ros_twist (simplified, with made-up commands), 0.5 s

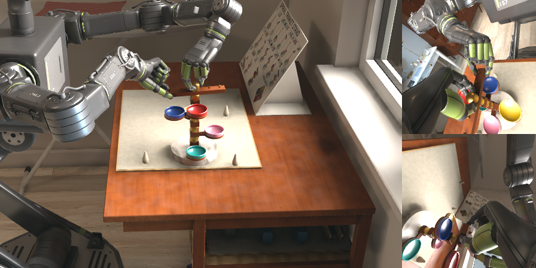R 423 -19 216, 73 16 -67, -21 98 1, 9, tips 17 30 124, 17 63 125, 7 45 62, -11 43 56, -22 42 51. L 497 -3 237, 0 0 -100, 64 77 0, 17, tips 14 -29 124, 25 -61 126, 6 -62 125, -10 -43 56, -22 -41 51. Base. Camera 608 -1558 982, -5 86 -50, 100 7 2

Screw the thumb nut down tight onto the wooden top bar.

right_twist: {linear: {x: 0.000, y: 0.000, z: 0.000}, angular: {x: 0.00, y: 0.00, z: 0.00}}
right_gripper: {position: 0.000}
right_thumb: {thumb_x: 0.000, thumb_y: 0.000, thumb_z: 0.000}
right_index: {index_x: 0.000, index_y: 0.000, index_z: 0.000}
right_middle: {middle_x: 0.000, middle_y: 0.000, middle_z: 0.000}
right_ring: {ring_x: 0.000, ring_y: 0.000, ring_z: 0.000}
right_little: {little_x: 0.000, little_y: 0.000, little_z: 0.000}
left_twist: {linear: {x: -0.001, y: 0.000, z: 0.005}, angular: {x: 0.01, y: -0.01, z: 1.10}}
left_gripper: {position: 0.026}
left_thumb: {thumb_x: -0.002, thumb_y: 0.042, thumb_z: 0.009}
left_index: {index_x: 0.002, index_y: -0.035, index_z: 0.005}
left_middle: {middle_x: -0.001, middle_y: -0.024, middle_z: 0.005}
left_ring: {ring_x: 0.000, ring_y: 0.000, ring_z: 0.000}
left_little: {little_x: 0.000, little_y: 0.000, little_z: 0.000}
cmd_vel: {linear: {x: 0.000, y: 0.000}, angular: {z: 0.000}}
